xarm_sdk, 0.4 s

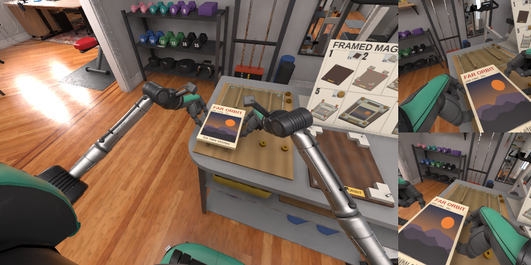R 547 25 864, 3 45 -89, 100 -3 2, 27, tips 14 18 125, 15 77 126, 6 43 74, -10 40 66, -22 39 60. L 551 176 866, 0 -45 -89, -100 0 -1, 27, tips 14 -17 125, 15 -76 126, 6 -43 75, -10 -40 66, -21 -39 60. Base. Head 19 42. Camera 131 28 1296, 61 25 -75, 33 -94 -4
right.set_servo_cartesian([546.8, 25.2, 863.9, 178.7, -26.6, 89.0])
right.set_gripper_position(243)
right.move_thumb(13.7, 17.6, 124.6)
right.move_index(14.7, 76.7, 125.6)
right.move_middle(6.2, 43.5, 74.5)
right.move_ring(-9.7, 40.4, 66.3)
right.move_little(-21.6, 39.1, 59.8)
left.set_servo_cartesian([551.2, 176.0, 865.8, -179.6, -26.8, -90.3])
left.set_gripper_position(243)
left.move_thumb(13.7, -17.1, 124.6)
left.move_index(14.8, -75.9, 125.7)
left.move_middle(6.4, -43.1, 74.7)
left.move_ring(-10.1, -40.2, 66.2)
left.move_little(-21.3, -39.1, 59.7)
base.move(0.0, 0.0, 0.0)
head.move(19.5, 42.3)

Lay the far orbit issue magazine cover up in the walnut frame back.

right.set_servo_cartesian([546.9, 28.4, 874.0, 178.7, -27.0, 89.2])
right.set_gripper_position(248)
right.move_thumb(19.3, 16.7, 124.8)
right.move_index(15.7, 75.6, 125.6)
right.move_middle(6.1, 43.5, 74.9)
right.move_ring(-9.8, 40.6, 65.6)
right.move_little(-21.4, 39.4, 59.6)
left.set_servo_cartesian([550.7, 173.3, 874.3, -179.7, -27.0, -90.5])
left.set_gripper_position(247)
left.move_thumb(19.7, -17.0, 124.6)
left.move_index(15.8, -76.9, 124.7)
left.move_middle(6.3, -43.1, 74.2)
left.move_ring(-10.2, -40.6, 66.1)
left.move_little(-20.6, -38.7, 59.6)
base.move(0.0, -0.1, 0.0)
head.move(19.5, 42.2)
